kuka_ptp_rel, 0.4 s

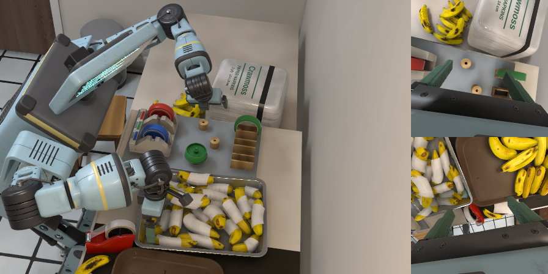R joints 14 128 38 99 127 -94 31, 466 -367 1030, 0 0 -100, 0 -100 0, 110. L joints 152 32 -108 105 -88 107 -21, 524 236 915, 14 52 -84, 99 -1 15, 106. Torso joints 267. Base. Camera 670 -1220 2263, -7 69 -72, 99 16 5

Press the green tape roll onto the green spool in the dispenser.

R: PTP_REL {A1 0.08, A2 0.03, A3 0.04, A4 -0.03, A5 0.05, A6 -0.08, A7 0.01}
L: PTP_REL {A1 -4.81, A2 -4.85, A3 -1.13, A4 -19.44, A5 -8.63, A6 -8.60, A7 -11.23}
